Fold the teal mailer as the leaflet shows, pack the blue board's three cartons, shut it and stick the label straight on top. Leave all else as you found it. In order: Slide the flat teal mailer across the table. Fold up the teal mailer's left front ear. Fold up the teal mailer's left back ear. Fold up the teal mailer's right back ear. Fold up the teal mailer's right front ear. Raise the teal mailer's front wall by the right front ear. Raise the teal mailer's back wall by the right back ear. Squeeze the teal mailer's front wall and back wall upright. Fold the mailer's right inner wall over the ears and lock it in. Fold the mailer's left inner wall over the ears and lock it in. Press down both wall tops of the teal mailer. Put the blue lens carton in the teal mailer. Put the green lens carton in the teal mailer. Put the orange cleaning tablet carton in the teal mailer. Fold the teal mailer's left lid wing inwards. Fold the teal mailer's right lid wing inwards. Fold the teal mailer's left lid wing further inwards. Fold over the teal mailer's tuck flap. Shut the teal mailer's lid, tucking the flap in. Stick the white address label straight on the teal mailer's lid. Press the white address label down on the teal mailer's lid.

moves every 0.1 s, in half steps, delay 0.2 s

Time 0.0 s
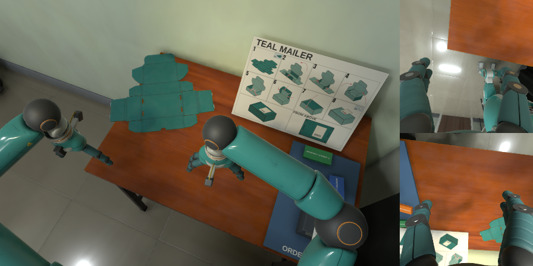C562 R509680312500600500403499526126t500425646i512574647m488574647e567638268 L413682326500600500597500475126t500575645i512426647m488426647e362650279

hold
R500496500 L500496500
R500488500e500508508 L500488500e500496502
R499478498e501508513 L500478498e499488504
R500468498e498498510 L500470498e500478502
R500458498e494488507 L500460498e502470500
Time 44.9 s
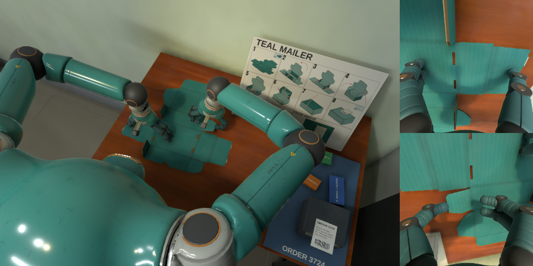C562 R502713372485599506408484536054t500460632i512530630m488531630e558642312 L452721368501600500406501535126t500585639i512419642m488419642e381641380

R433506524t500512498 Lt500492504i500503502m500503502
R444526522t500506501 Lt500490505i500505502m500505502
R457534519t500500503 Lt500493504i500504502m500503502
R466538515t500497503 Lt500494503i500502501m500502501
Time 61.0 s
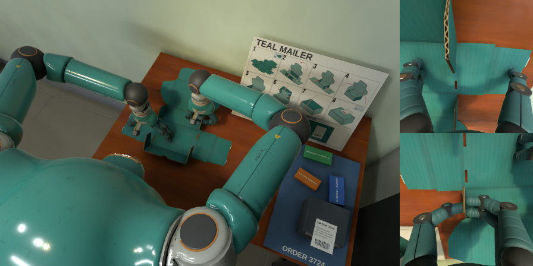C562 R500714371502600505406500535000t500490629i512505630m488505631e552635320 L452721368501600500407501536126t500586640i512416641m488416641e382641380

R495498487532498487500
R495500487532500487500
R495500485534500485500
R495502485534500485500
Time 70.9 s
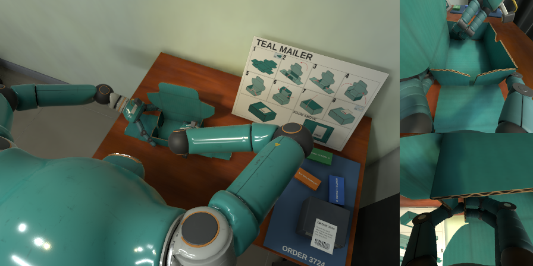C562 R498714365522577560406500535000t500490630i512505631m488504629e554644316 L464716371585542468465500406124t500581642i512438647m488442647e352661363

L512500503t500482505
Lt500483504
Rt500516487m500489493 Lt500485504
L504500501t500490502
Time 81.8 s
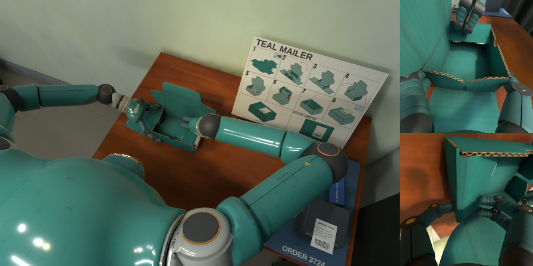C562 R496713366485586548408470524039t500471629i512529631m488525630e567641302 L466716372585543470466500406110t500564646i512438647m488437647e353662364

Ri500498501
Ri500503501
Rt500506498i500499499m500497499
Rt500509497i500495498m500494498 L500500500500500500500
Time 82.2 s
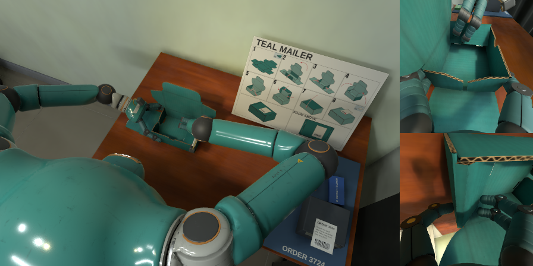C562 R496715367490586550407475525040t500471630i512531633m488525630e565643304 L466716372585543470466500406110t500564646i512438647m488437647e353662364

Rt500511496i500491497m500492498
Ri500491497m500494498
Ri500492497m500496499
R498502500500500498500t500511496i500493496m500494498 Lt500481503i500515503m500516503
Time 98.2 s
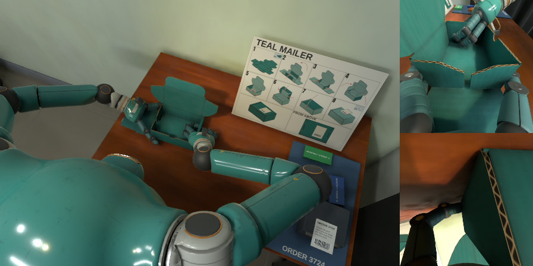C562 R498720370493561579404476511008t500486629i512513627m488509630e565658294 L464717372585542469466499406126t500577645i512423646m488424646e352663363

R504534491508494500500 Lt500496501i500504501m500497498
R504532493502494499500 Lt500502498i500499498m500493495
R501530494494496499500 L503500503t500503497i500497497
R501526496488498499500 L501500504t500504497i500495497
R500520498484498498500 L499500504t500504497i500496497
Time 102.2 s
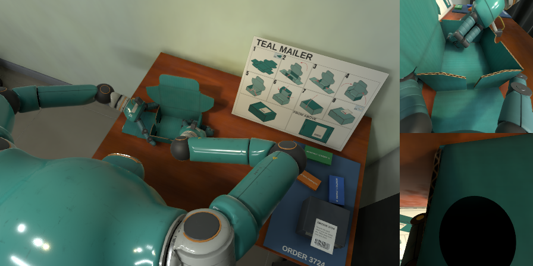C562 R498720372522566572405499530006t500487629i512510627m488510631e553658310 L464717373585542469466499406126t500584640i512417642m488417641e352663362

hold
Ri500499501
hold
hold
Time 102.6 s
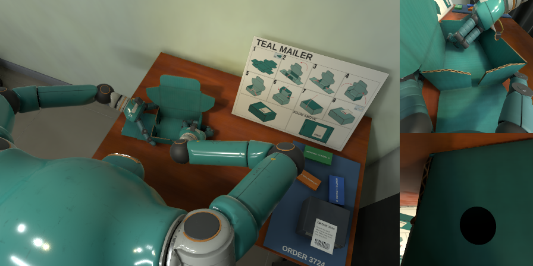C562 R498720372523563574405500530006t500487630i512509627m488510631e553659310 L464717373585542469466499406126t500584640i512417642m488417641e352663362

L500500498500494500500t500499501
L501502496500488500500
L500502492500484500500
R500514498 L500502492500482500500
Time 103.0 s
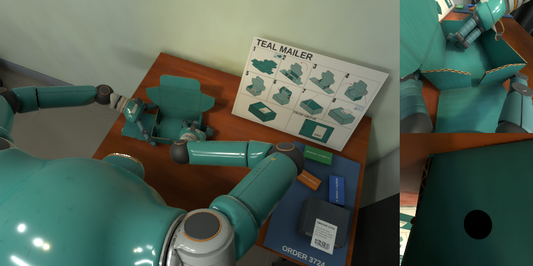C562 R498720372523563574405500530006t500487630i512509627m488510631e553659310 L464717372586542473470499405126t500585640i512417642m488417641e351663362

R500514498506500499500 L500500492500484500500
R500516498509500498500 L501500494500486500500t500498501
R500518498509500498500
R500520498509498498500 L502502500500496500500
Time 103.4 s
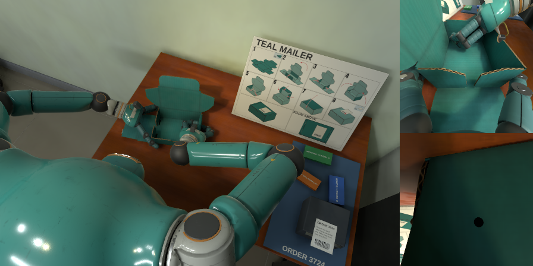C562 R498720372524560576405499530006t500487630i512509626m488510631e553660309 L464717371589542483481500402126t500585640i512417642m488417641e347662360

hold
R503520497507500497500 Lt500498502
hold
hold
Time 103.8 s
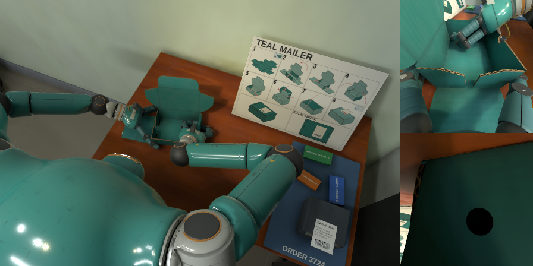C562 R498720372524560577405499530006t500487630i512509626m488510631e553660309 L463718370589542484483500402126t500585640i512417642m488417641e347662360

R503518497498500501500 L503498503t500496502
R503516497487500503500e503488505
R502514499480498506500e506480508
R502512499475498509500e509478506 L503500505500500500500
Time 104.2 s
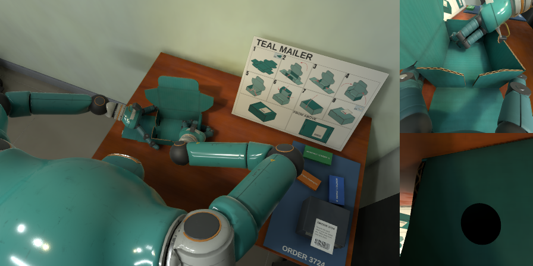C562 R498720372523564574405500530006t500487630i512509626m488510631e553658310 L463717370589542484482500402126t500584640i512417642m488417641e347662360

R503510497475500509500e507480506 L504500507500504500500
R503508497478502507500 L503498513500508500500
R500508498487500505500 L504500519500512500500
R499508498493500503500 L505500522500516500500
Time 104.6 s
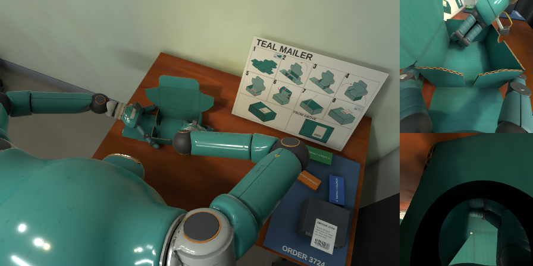C562 R498720372519576562404499530006t500488630i512509628m488511631e555653311 L463717372589542481479500402126t500584641i512417642m488417641e348663360

L507500524500518500500
L507498524500518500500
Rt500505497i500497499 L506500520500514500500
L507498516500510500500
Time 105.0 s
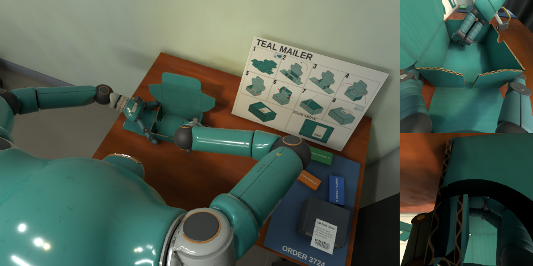C562 R499720372518578560404499530005t500488629i512510628m488510630e555652311 L464718376586542470467500406126t500583641i512417642m488417641e353664362

L504498509500506500500
Lt500498500
hold
Lt500499500
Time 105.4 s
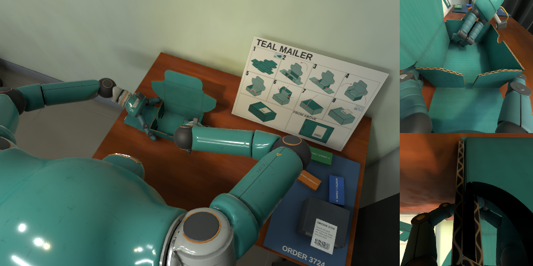C562 R499720372518578560405499530005t500488629i512510628m488509630e555652311 L464717378584542466462500407126t500583641i512417642m488417641e355665364

R499508498500500498500
R499508498510500494500 Lt500500501
R499508498518500492500
R499510496518500494500 Lt500500501
R499512498513498495500
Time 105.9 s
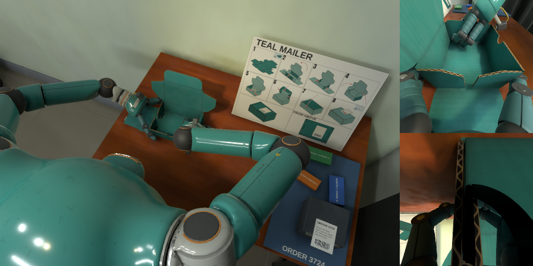C562 R498720372520574564405500530005t500488629i512510628m488509631e554655311 L464717378584542466462500407126t500584640i512417642m488417641e355665364

R499514498511500496500
R499518498512500494500i500496498m500497498
R499520498512500493500t500506496i500499501m500496497 L506502499t500498501
R501522496514500493500 L509502498
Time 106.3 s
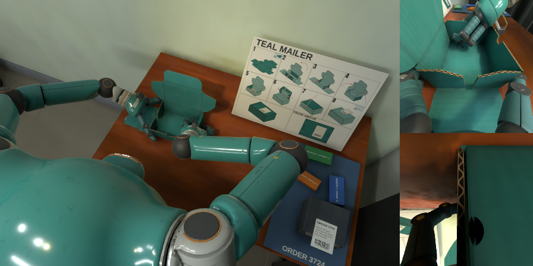C562 R498720372521568570405498530005t500487629i512510627m488509631e554657310 L464717378584542466462500407126t500585640i512417642m488417641e356665364

L511500496t500497501
L511498496
L509498498t500496502
hold
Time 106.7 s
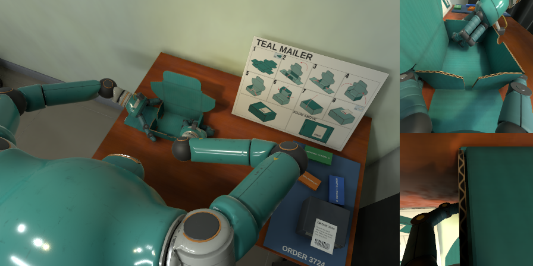C562 R498720372520567572404498529005t500487629i512510628m488509630e555657309 L465718377584542465462500408126t500585639i512417642m488417641e356665364

R499522498 Lt500496502
hold
Lt500499501m500503502
L504500499t500501500
Lm500504503
L502500499t500498501i500502501m500499500
L500498498t500492504i500505503m500502501
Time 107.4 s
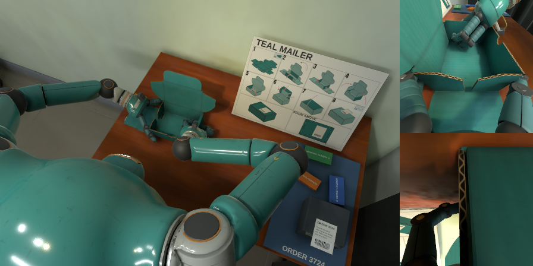C562 R498720372520567572404498529005t500487629i512510628m488509630e555657309 L465718377584542466462500408126t500587639i512417641m488420643e356665364

Lt500491505i500506503m500503501
L502500499t500493504i500506503
hold
Lt500496502
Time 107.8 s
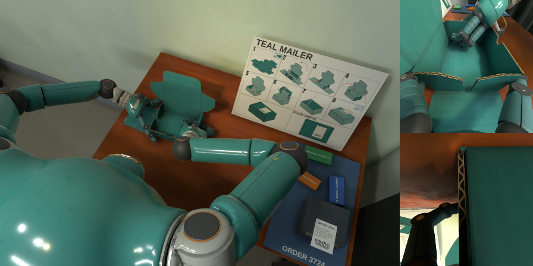C562 R498720372520567572404498529005t500487629i512510628m488509630e554657309 L465717377584542466462500407126t500583641i512419643m488422644e355665363

hold
hold
hold
R500524498512502493500 L502500500
R500526498
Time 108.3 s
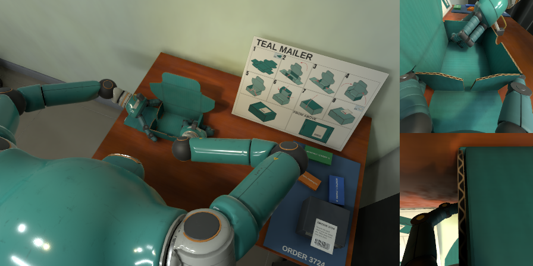C562 R498720372520567572404498529005t500487629i512510628m488509630e554657310 L465717376584542466462500407126t500582641i512420643m488423644e355665363

R501526496514502493500
R503528497
hold
R502530499514502491500
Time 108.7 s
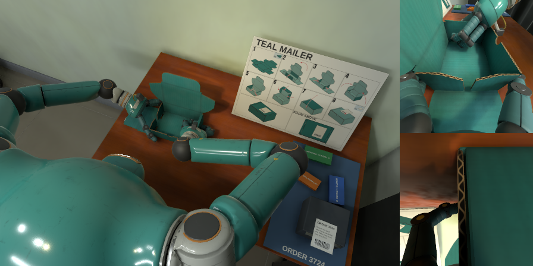C562 R498720372520566572404498529005t500487629i512510628m488509630e554657309 L465717376584542466462500407126t500582641i512420643m488423644e355665363

hold
hold
Rt500506497m500496498
R503532497t500505497i500500501m500497498
Rt500504498m500498499
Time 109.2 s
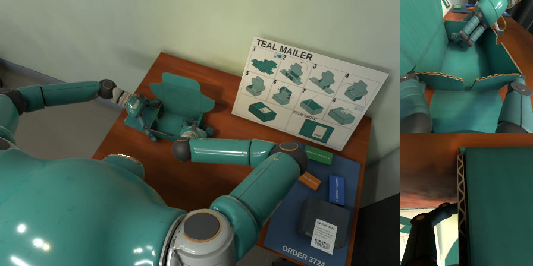C562 R498720372520566572404498528005t500487629i512510628m488509630e554657309 L464717376584542466462500407126t500582641i512420643m488423644e355665363

Ri500501502
Rt500503499
Ri500502502m500498499
Rm500499499
L506500499
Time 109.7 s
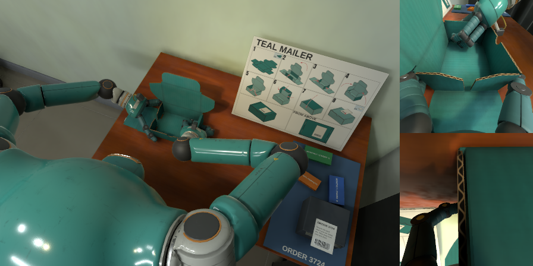C562 R498720372520566572404498528006t500487630i512510628m488509631e554657309 L464717376584542466462500407126t500582641i512420643m488423644e355665363

Rt500503499 L509500498
L511500498
L511500496
L511500496
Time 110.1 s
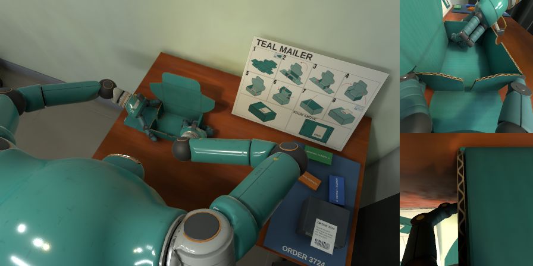C562 R498720372520566572404498528006t500487630i512510628m488510631e554657309 L465717376584542466462500407126t500582641i512420643m488423644e356665363

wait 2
R501534496t500503498
R501536496516504491500 L507502497
R501538496519502490500 L505502497
L504500499
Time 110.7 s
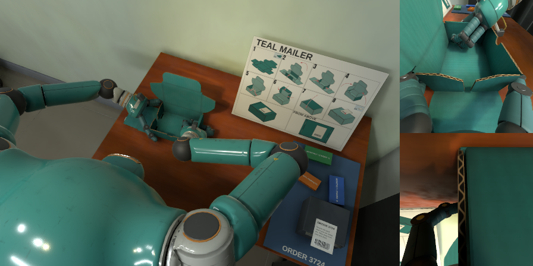C562 R498720372520566572404498529006t500487630i512510628m488510630e554657309 L465717376584542466462500407126t500582641i512420643m488423644e356665363

R503540497
hold
hold
hold
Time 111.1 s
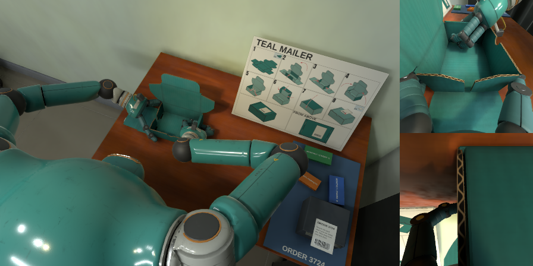C562 R498720373520565573404498528007t500486630i512511629m488509630e555657309 L465717376584542466462500407126t500582641i512422644m488423644e356665363

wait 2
Lt500496503i500503502m500502501
Lt500494504i500504502m500503502
Lt500493504i500504502
hold
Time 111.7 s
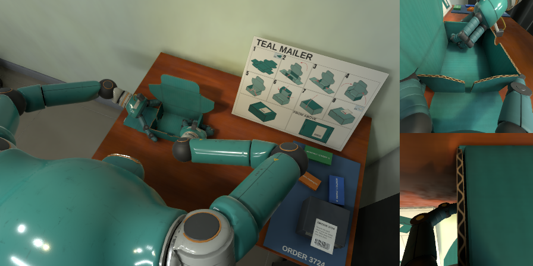C562 R498720373519565573404498527007t500486630i512511629m488509630e555657309 L465717376584542466462500407126t500582642i512422644m488424645e356665363

Li500503502
Lt500494503i500503502
Lt500493503i500504502
Lt500493503
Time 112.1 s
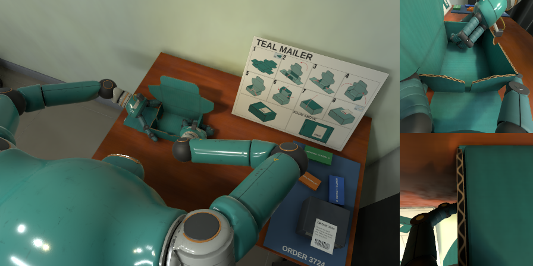C562 R498720373520565573404498528007t500486630i512511629m488509630e555657309 L465717376584542465462500408126t500579643i512423645m488426646e356665363

Lt500493503i500505502
Rt500504498m500498499 L501502502t500495503i500503502m500505501
Rt500509495i500496498m500494497 L483498510t500497502i500502501m500513500e487488501
Rt500514491i500492496m500490494 L458494521e472480496
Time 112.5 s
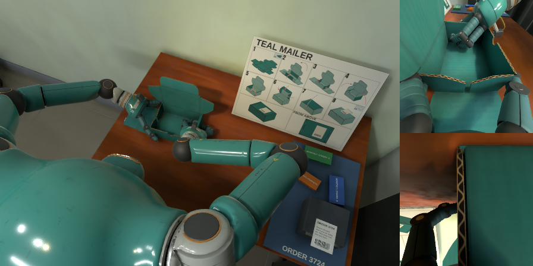C562 R498720373520565573404498528007t500486630i512511629m488509630e554657309 L465717376584542465462500408126t500577644i512424646m488426646e355665363

Rt500516489i500490494m500489493 L431490531t500498501m500511500e457476490
Rt500516489i500491495m500488493 L418490534502502500500m500511500
R505538495i500491495 L430492527510508500500m500512500
R505532495514504493500 L448490519520514503500m500511500
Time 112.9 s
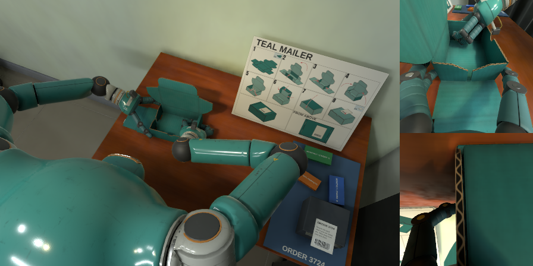C562 R498720373519565573404498527004t500488629i512510629m488509630e554657309 L454715380584543466462500407125t500575646i512426647m488440647e348661361

R503528495513502495500 L469492509528520504500m500511498
R503522497 L481494502530522503500m500512493
R503518497513500495500 L488494499530522503500m500512490
R502514499e493514496 L490494500530520503500t500488503i500509503m500505502
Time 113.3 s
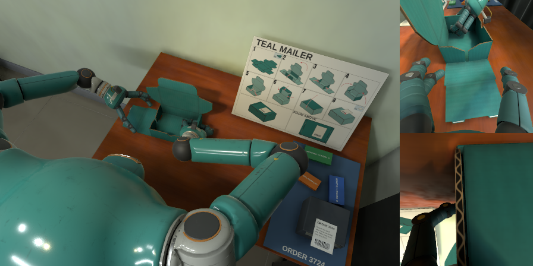C562 R498720373519566573404497527004t500488630i512510629m488509630e555657309 L444713383579550464452514414118t500575646i512426647m488454646e344656361

Re492514498 L490496498530520503500t500497500i500503500m500499500
R500516498512500494500 L490496498530520503500t500491499i500510499m500501496
R502516499 L490496500530522503500t500492498i500508498m500502493
L490496500528522502500t500488499i500509499m500502495e496474507
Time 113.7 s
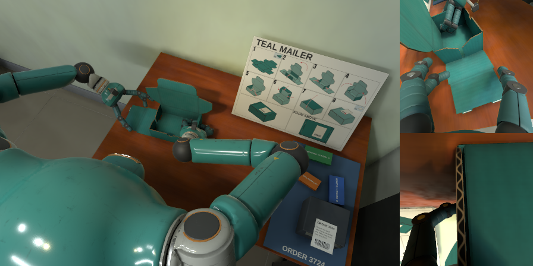C562 R497719373519564574404497527004t500488630i512510629m488509630e555656310 L441712383572560465439531427105t500569647i512432648m488462643e343651362

L490496498528520502500t500488499i500511499e495474505
L490496498530520503500t500488499i500512500
L490496498530520503500t500489500i500512500
L488498497530520505500t500490498i500513497
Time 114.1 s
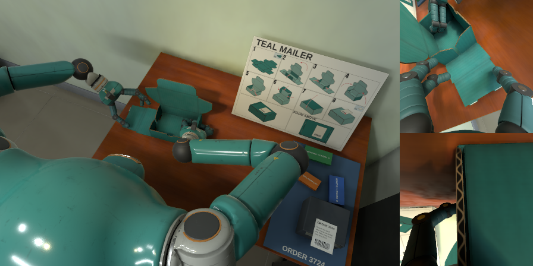C562 R497719373518564574404497526004t500488630i512510629m488509630e555656310 L439711382565569469428544446084t500555646i512444646m488464636e341646363

L488496497530522505500t500491495i500512492
L488496499530522503500t500492492i500509492
L490496498530520503500i500505494
L490496498530520503500t500494495i500501500m500502499
